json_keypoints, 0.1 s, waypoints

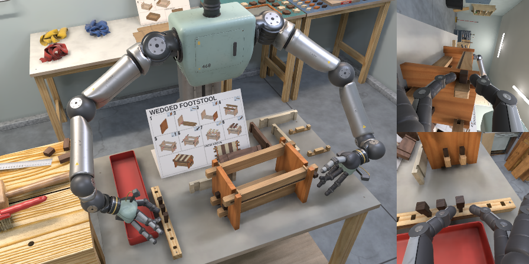R 485 -385 935, 14 83 -54, 99 -13 7, 22, tips 0 -21 145, 23 100 132, 0 19 146, -23 103 129. L 579 234 1001, 8 -99 -10, 2 -10 99, 22, tips 0 21 145, 23 -102 129, 0 -19 147, -23 -102 129. Base. Camera 1290 -478 1995, -72 24 -65, 34 94 -3
{"right": {"points": [468.0, -485.0, 999.8, 464.6, -382.7, 933.8, 505.8, -388.1, 936.5], "thumb": [0.0, -20.7, 144.9], "index": [23.0, 100.0, 131.6], "middle": [0.0, 18.6, 146.5], "ring": [-23.0, 102.6, 129.1]}, "left": {"points": [569.2, 353.1, 1014.0, 579.3, 231.9, 1022.5, 578.5, 236.3, 980.3], "thumb": [0.0, 20.9, 145.0], "index": [23.0, -102.4, 128.9], "middle": [0.0, -19.3, 147.1], "ring": [-23.0, -102.4, 129.4]}, "base": [0.0, 0.0, 0.000]}

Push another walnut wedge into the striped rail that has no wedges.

{"right": {"points": [468.4, -483.0, 999.3, 465.0, -381.1, 932.7, 506.4, -386.6, 935.4], "thumb": [0.0, -20.6, 144.3], "index": [23.0, 103.3, 128.3], "middle": [0.0, 18.5, 146.9], "ring": [-23.0, 102.3, 128.5]}, "left": {"points": [569.8, 353.4, 1014.2, 579.4, 232.2, 1022.3, 578.5, 236.7, 980.0], "thumb": [0.0, 20.6, 144.3], "index": [23.0, -102.5, 128.8], "middle": [0.0, -19.2, 147.1], "ring": [-23.0, -102.5, 129.7]}, "base": [0.3, 0.0, 0.000]}
